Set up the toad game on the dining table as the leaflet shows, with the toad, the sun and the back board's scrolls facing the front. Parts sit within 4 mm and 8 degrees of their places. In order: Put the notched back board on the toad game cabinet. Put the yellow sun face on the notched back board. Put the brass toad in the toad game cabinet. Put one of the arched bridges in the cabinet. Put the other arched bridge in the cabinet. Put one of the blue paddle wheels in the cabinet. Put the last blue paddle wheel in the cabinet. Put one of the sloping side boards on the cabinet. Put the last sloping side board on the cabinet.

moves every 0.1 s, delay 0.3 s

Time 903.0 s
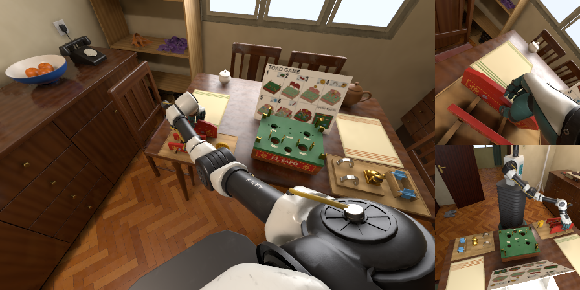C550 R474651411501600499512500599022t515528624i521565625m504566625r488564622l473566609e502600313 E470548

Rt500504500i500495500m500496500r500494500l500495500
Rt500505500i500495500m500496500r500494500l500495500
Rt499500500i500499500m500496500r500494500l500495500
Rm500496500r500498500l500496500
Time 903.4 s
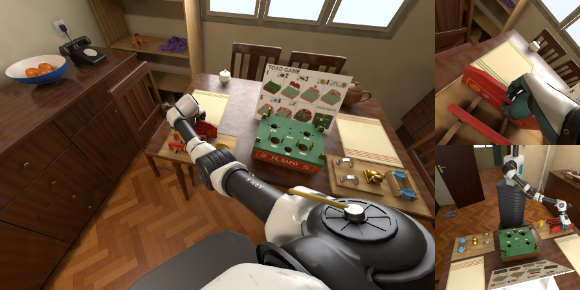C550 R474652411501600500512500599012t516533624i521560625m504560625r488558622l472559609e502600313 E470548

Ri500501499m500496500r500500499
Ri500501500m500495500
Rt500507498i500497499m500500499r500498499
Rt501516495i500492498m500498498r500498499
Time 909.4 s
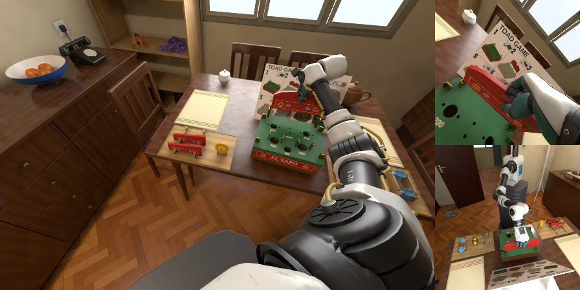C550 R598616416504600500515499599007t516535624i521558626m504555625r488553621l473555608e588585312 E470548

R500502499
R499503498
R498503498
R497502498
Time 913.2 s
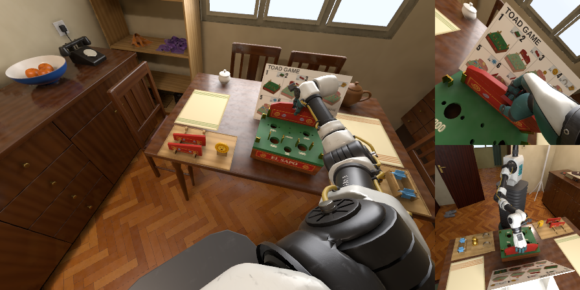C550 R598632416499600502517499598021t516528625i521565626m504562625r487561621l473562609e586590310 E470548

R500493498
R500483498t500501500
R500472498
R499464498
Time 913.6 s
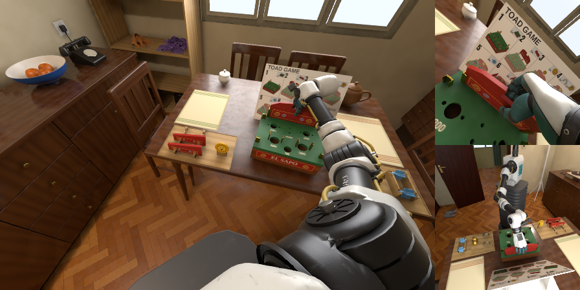C550 R598632416499600501517499598027t515526624i521567625m504567625r487567621l472569609e586590311 E470548

R499464498
R499469498
R499479498
hold
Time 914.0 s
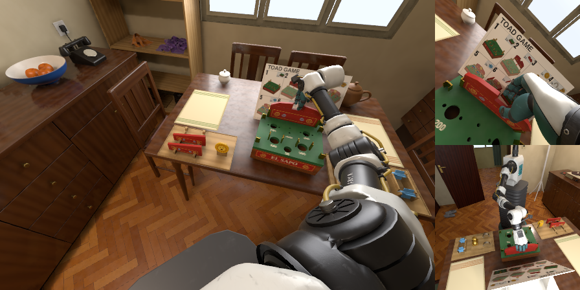C550 R598622416499600502517499598026t515526624i521567625m504567625r487567621l472570609e588587311 E470548

hold
hold
hold
hold
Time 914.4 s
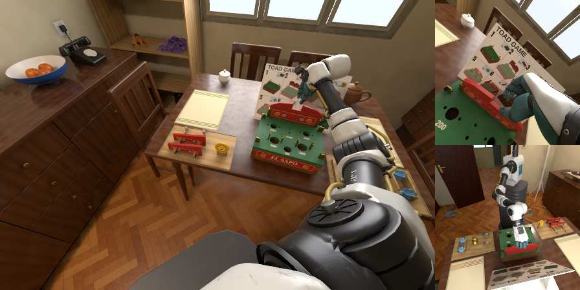C550 R598615416499600502517499598026t515526624i521567625m504567625r487567621l472570609e589584312 E470548

Rt500499500i500502501
Rt500491502i500512503m500506502r500495498l500499500
Rt500477502i501523503m501519503r501482486l503487495
Rt500469500i502532499m502531501r502472464l507472479
Rt500471496i502523496m502530498r502480454l507472461
Ri501514496m501520497r501493463l503487461
R500497498r500501483l501497477
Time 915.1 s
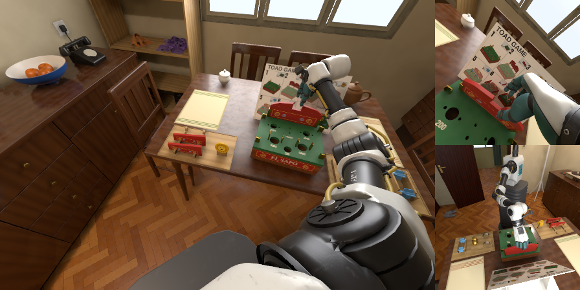C550 R598615416499600502517499598058t515511627i522586629m504580628r488553612l474560606e589584312 E470548

Rr500501495
Ri500501500r500500498l500500498
Rl500500498
R495494497t500518502i500484501m500488500l500500496
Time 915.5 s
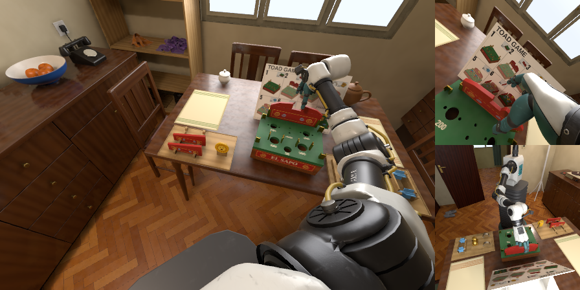C550 R598615416499600502517499598096t515488623i524605624m506606625r490540568l479539564e589584312 E470548

R488488494
R475486488t500515501i500488500m500488500
R461491481t500511500i500488500m500488500
R452498476t500512500i500488500m500488500
R447504474499501500500t500506500i500494500m500488500
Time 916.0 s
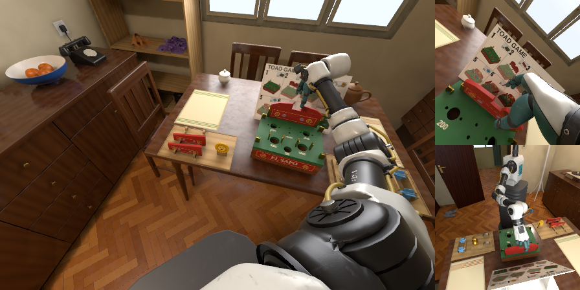C550 R596614415499600502517499598079t515501625i523592625m506597625r490540566l479539560e590583311 E470548

R445507474499502500500t500504500i500496500m500495500
R443510475499502500500t500502500m500495500
R445511476499502500500t501505500i500496500m500498500r500501499
R445511476t500501500i500499500m500498500r500501500
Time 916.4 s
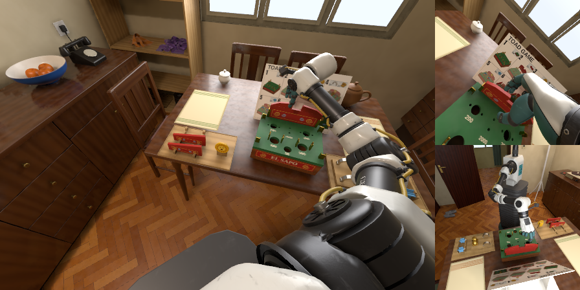C550 R579612408499600502518498598052t515514625i523580625m506582625r490540566l479539559e595583306 E470548

R445512475499501500500t501507499i500496499m500496499r500500499l500501499
R445512475t500499500i500501500m500499500r500500501l500501500
R445513475499501499500
R445514475500502499500l501500501
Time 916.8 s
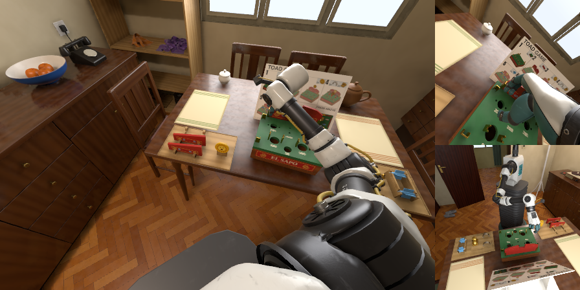C550 R558617398500600501521499598045t515517625i523577625m506578625r490540566l479539559e586598305 E470548

R445515476
R447517476499502500500
R449519477r500500499
R453523478
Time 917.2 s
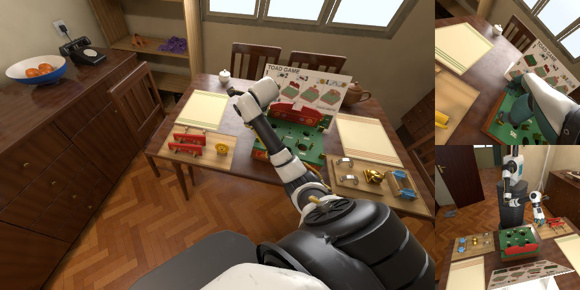C550 R536623389500600501523499597046t515517625i524577625m506577625r490540567l478539559e561616302 E470548

R462524482500500499500
R474525487
R486520492
R495514496
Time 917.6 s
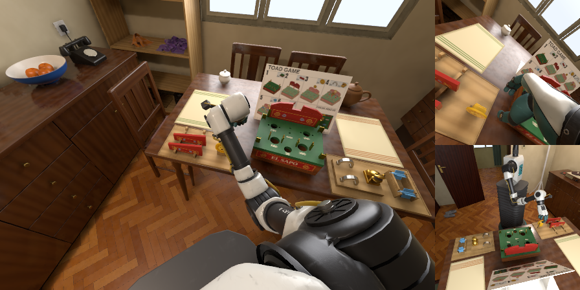C550 R517631380500600500524500597046t515516625i524578625m506577625r490540566l479539560e535626294 E470548

R499507499
hold
hold
hold
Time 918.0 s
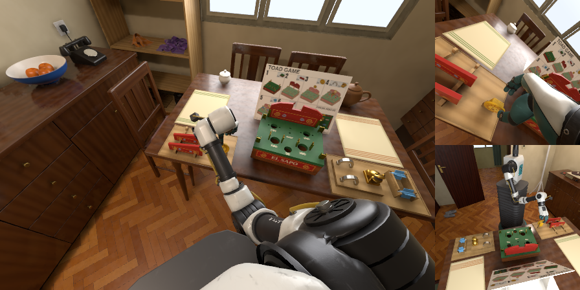C550 R510639377501600500524500597046t515516625i524578625m506577625r490540566l479539560e527628287 E470548

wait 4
R500507499t500505500i500495500m500495500
R500516499500500501500
R500522499t500505500i500495500m500495500
R500520499t500505500i500495500m501495500
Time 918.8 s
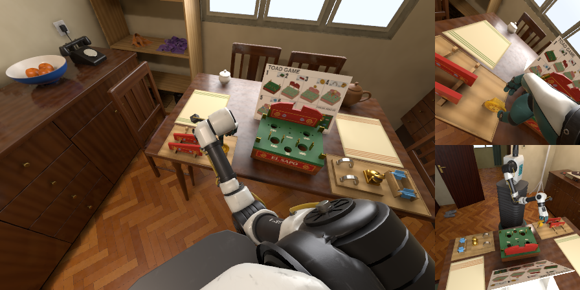C550 R510640377501600500524500597046t515516625i524578625m506577625r490540566l479539560e528629286 E470548

R500516499t500505500i500495500m501495500
R500511499t500505500i500495500m500495500
R499505499t500505500i500495500m500495500
Rt500505500i500495500m500495500
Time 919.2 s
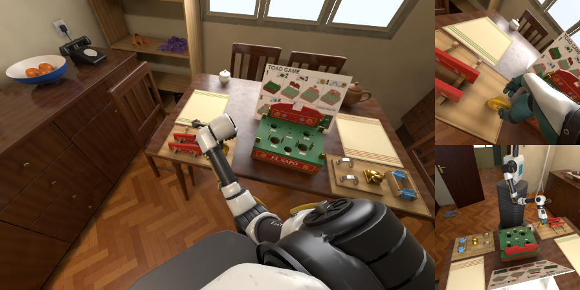C550 R510648377500600500524500597034t515522625i524571625m506571625r490540566l479539560e529630284 E470548

Rt500505500i500495500m500495500
R500498499t500500499i500495500m500495500
Rt500502500i500499500m500499500
Rt501510497i500497498m500497498r500500499l500500499
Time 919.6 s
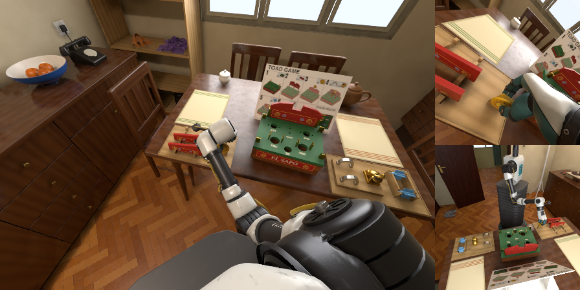C550 R510651377500600500524500597022t515528625i524565625m507564625r490540566l479539560e530630283 E470548

Rt501519495i499495498m499495497r500500497l500500497
Rt502522493i499492497m499491496
Rt502520494i498491497r500500497l501500497
Rt502519494r500500497
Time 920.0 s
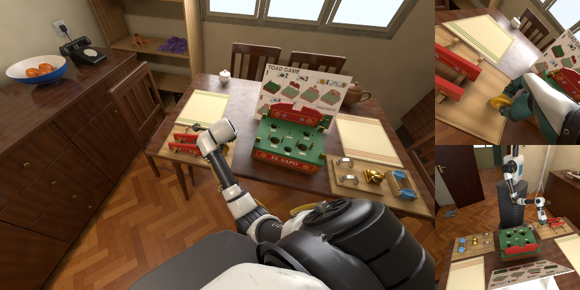C550 R510651377500600500524500597020t515528625i524562625m507562626r490540566l479539559e530630283 E470548

Rl501501498
R500494499r500500497l500500498
R500486499
R500477499r500501497l500500498
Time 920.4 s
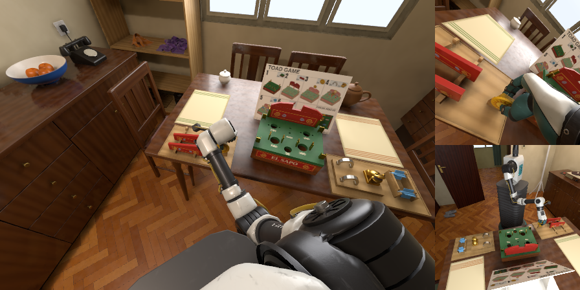C550 R510651377500600500524500597018t515530624i523562625m506562625r490540562l479539556e530630283 E470548

R499472499
R499467499
R499461499r500501498l500501499
R500458499
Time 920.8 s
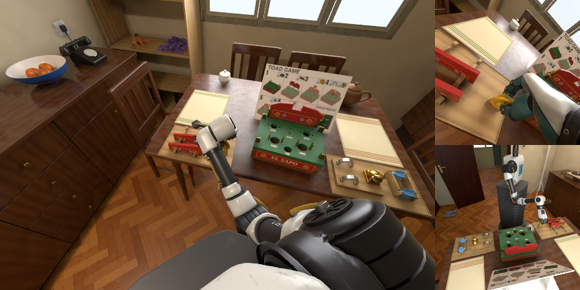C550 R510646377500600500524500597018t515530624i523563625m506562625r490540558l479540553e529630284 E470548

R500459499
R500463499r499501499l500501499
R499471498
R499481498
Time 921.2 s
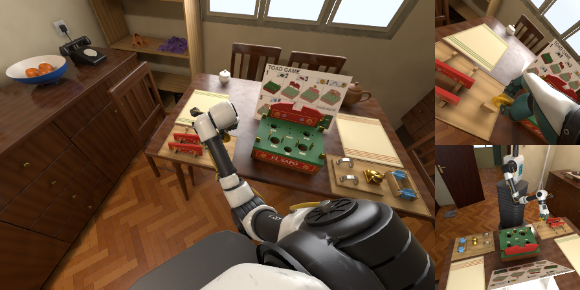C550 R510632377500600500524500597018t515530624i523563625m506562625r490542557l478541552e527627289 E470548

R499490498
hold
hold
hold
